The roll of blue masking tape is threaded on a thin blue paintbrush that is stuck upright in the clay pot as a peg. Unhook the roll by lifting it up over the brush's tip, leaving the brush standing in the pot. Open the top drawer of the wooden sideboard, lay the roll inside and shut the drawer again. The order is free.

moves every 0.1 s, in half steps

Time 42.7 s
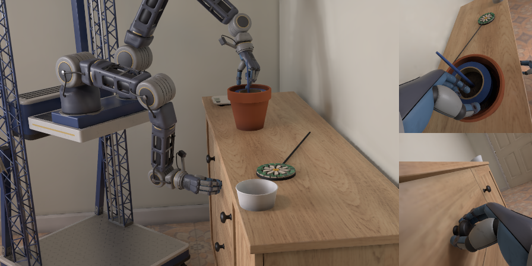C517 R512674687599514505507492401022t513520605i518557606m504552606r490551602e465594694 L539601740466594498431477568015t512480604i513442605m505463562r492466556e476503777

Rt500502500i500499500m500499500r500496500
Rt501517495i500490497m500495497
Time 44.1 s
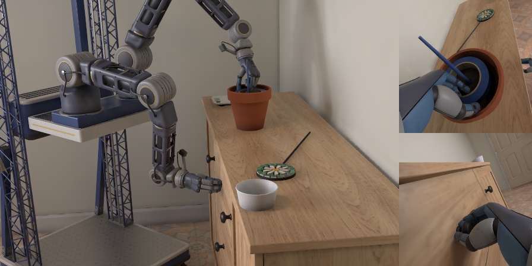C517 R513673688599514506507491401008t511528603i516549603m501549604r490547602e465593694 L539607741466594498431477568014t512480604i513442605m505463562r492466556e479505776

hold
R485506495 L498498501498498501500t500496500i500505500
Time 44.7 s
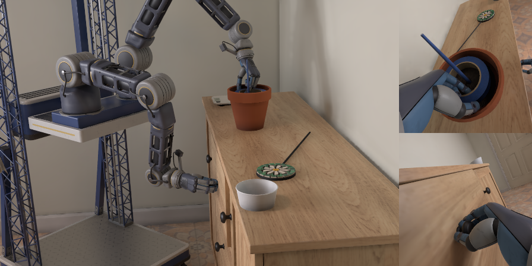C517 R508673688599514506507491401008t512528603i517549603m501549604r489547602e464593693 L539607741464593496431476568009t513478604i513448606m505463562r492466556e479505777

R424506489 Li501505500
R412504489 L498496501i501506500
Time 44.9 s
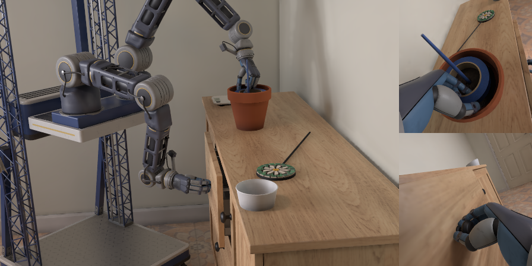C517 R502673688599514506507491401008t513528603i518549603m502549605r490547602e463594691 L539607741464593496431476568009t513479604i513450606m505463562r492466556e480505777

R408504489 L497492502t500497500i500504499
R405504489 L497484502t501489498i501509497m500500498r500500498
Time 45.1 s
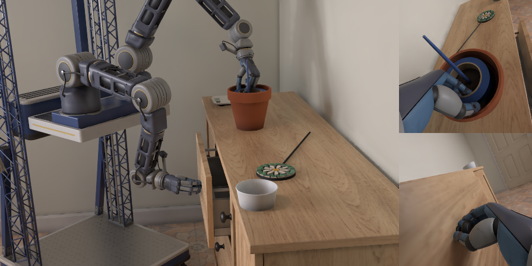C517 R494673687599514506507491401008t513528603i518549603m502549605r490547602e461595689 L539606741464593496431476568009t513479604i513452606m505463562r492466556e479505777

R405506489e427532432 L497478499t501487497i502510495m500500497
R401504489e374538393 L499462498r500500497
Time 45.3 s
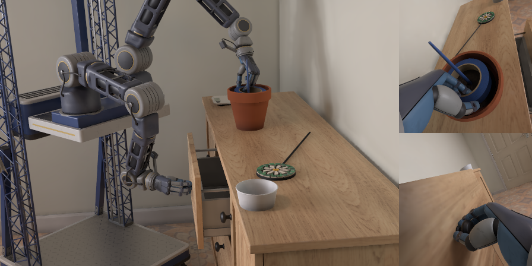C517 R485673687599514506507491401008t513528603i518549603m503549605r490547602e455598684 L539604741464593496431476568006t513476604i514452605m505463560r492466554e478504777

R392504487e351540393 L497446499499500498500t501488497i502512496m500500497
R388504487e358536417 L497430502497498495500t500487497i502514495m500500497r500500498
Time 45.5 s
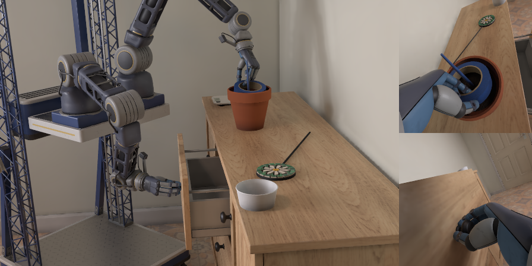C517 R476673686599514506507491401008t513528603i518549603m503549605r490547602e441601673 L539598741465594496430477568005t513475604i514451606m505463559r492466553e475502778

R391504488e371530439 L495420503493498492500t501486496i503517493r500500498
R396504489e386524456 L495412503492496491500t501484495i504521491m500500497r500500498
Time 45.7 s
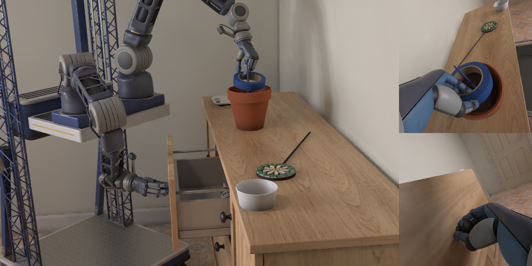C517 R469673686599514506507491401008t513528603i518549603m503549605r490547602e428604666 L539591741467594494429480568005t513474604i515451606m505463557r492466552e470500780

R401504489e397520468 L495408503488496488500t501482494i503523489r500500498
R410504488e401516475 L494410501487496487500t504479492i500524487m500500498r500500498
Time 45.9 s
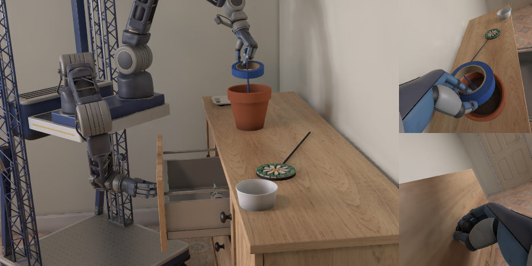C517 R458673685599514506507491401008t513528603i518549603m503549605r490547602e419606663 L538580741473596489427487567004t511474604i514452606m505463556r492466550e465497783

R418504491e399512478 L492414502488496488500t506478491i504526486m500500498r500500498
R429504491e405508484 L494428501491496489500t505477491i505525487m500500498r500499498
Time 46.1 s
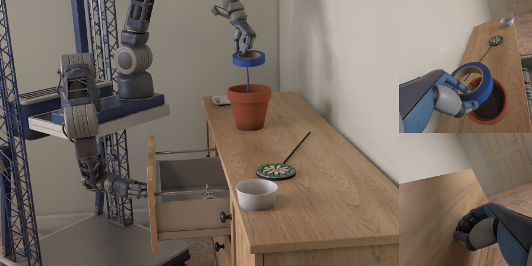C517 R451673684599514506507491401008t513528603i518549603m503549604r490547602e409607661 L538571741477596485426493567004t513474604i513452605m506463555r492466549e459495786

R438504490e413506491 L497444502493496492500
R451504492e434504495 L498462501m500499498
